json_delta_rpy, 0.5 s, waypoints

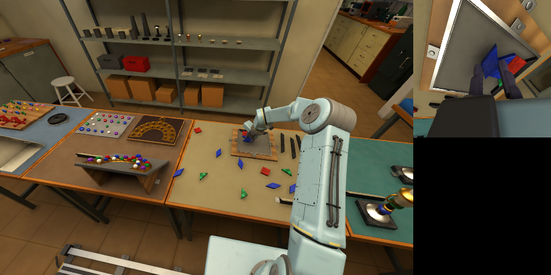R 682 57 54, 14 13 -98, 69 69 19, 27. Base. Camera 20 198 703, 70 12 -71, 17 -99 0

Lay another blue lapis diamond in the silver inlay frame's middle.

{"arm": {"position": {"x": 2.7, "y": -0.2, "z": -12.6}, "rotation": {"roll": -0.1, "pitch": 0.4, "yaw": 0.0}, "grip": 0.00}, "base": {"forward": 0.0, "left": -0.2, "turn_left": 0.0}}
